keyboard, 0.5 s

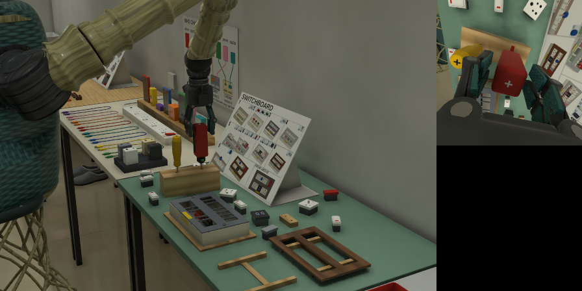R -71 581 1864, -1 100 0, 95 0 31, 62. Base. Camera 789, -1 32 95, 100 2 0

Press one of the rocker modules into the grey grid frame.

> a34 r60 w42 e9 x4
